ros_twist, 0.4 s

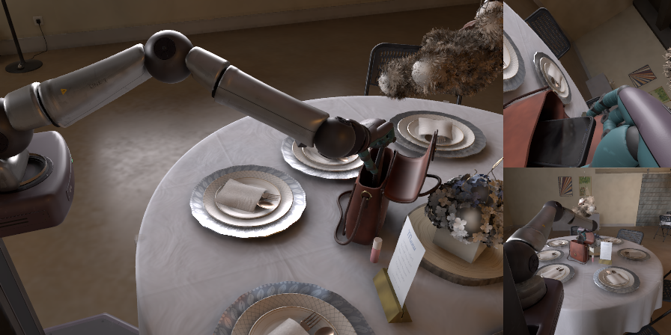R 832 -132 238, 55 2 -84, 62 66 42, 47, tips 15 5 125, 15 89 126, 6 45 63, -10 43 56, -22 42 51. Camera 287 -842 788, 26 78 -57, 95 -32 -1

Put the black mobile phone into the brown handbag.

twist: {linear: {x: 0.066, y: 0.065, z: -0.109}, angular: {x: -0.20, y: 0.16, z: 0.00}}
gripper: {position: 0.032}
thumb: {thumb_x: 0.000, thumb_y: 0.000, thumb_z: 0.000}
index: {index_x: 0.000, index_y: 0.000, index_z: 0.000}
middle: {middle_x: 0.000, middle_y: 0.000, middle_z: 0.000}
ring: {ring_x: 0.000, ring_y: 0.000, ring_z: 0.000}
little: {little_x: 0.000, little_y: 0.000, little_z: 0.000}
